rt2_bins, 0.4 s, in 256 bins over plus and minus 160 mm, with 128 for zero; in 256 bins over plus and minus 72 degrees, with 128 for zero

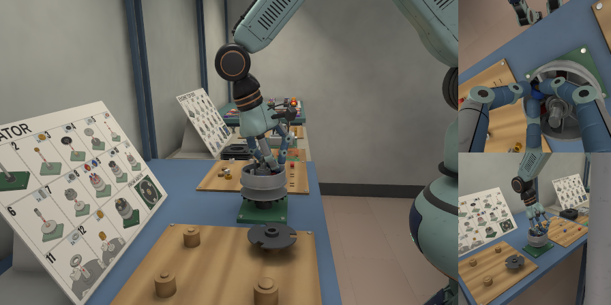R 366 113 107, -27 -26 -93, 60 71 -38, 15, tips 0 -14 145, 14 7 146, -16 7 146. Base. Camera 97 789 342, 48 -83 -27, -87 -49 -4

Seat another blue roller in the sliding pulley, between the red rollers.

0 135 114 160 131 126 128 213 128 123 129 130 130 128 127 130 129 128 128 128
